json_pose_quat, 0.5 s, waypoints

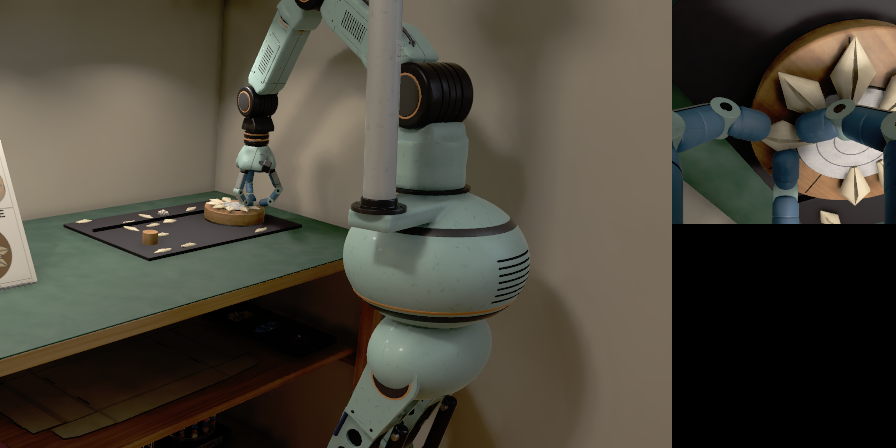R 530 -132 44, -2 -4 -100, 86 51 -3, 19, tips 0 -18 132, 14 9 132, -15 10 132. Base. Camera -804 1252 518, 60 -76 -25, -77 -63 9
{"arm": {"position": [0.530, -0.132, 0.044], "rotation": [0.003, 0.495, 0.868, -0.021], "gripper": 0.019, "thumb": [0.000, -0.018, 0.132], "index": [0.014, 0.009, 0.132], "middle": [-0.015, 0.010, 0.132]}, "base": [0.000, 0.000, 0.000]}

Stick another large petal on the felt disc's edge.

{"arm": {"position": [0.529, -0.132, 0.043], "gripper": 0.023, "thumb": [0.000, -0.020, 0.133], "index": [0.016, 0.010, 0.132], "middle": [-0.017, 0.011, 0.132]}}
